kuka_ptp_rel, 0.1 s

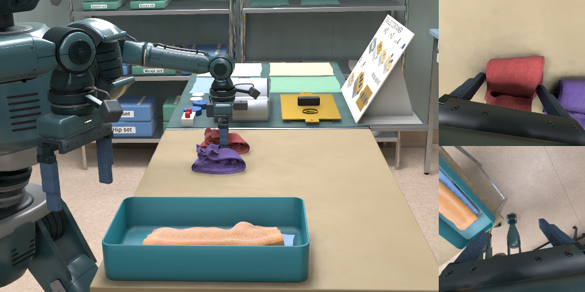R joints 119 49 -99 124 -68 91 -110, 349 -169 205, 0 -1 -100, 6 -100 1, 109. L joints 98 131 -106 108 82 -81 8, 130 606 16, 1 0 -100, 50 -87 0, 110. Torso joints 367. Base. Camera 1017 -852 576, -50 81 -32, 85 52 -3

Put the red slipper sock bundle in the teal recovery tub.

L: PTP_REL {A1 0.03, A2 -0.06, A3 -0.23, A4 -0.07, A5 -0.06, A6 0.20, A7 0.01}
